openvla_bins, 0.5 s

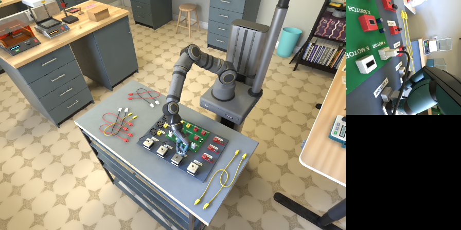R 37 181 997, -25 91 33, 83 38 -42, 6, tips 13 27 104, 13 52 105, 5 38 52. Base. Camera 1758, -5 -68 -73

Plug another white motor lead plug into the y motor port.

129 129 128 126 133 130 0 128 134 125 130 123 125 128 128 128 128 128 128
